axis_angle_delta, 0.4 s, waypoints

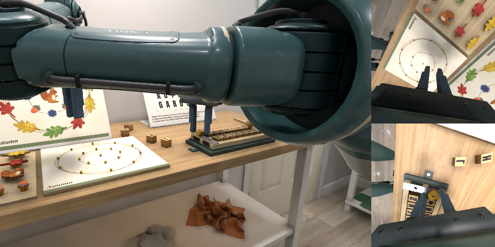R 415 107 51, 0 0 -100, 87 49 0, 33. L 461 423 119, -1 -2 -100, 91 42 -2, 18. Base. Camera -133 480 234, 83 -49 -25, -51 -86 2

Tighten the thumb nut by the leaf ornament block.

right position: -0.4 -0.8 1.9; rotation: -0.02 0.02 1.00 0.5
left position: 0.0 0.0 0.0
base: 0.0 0.0 0.0
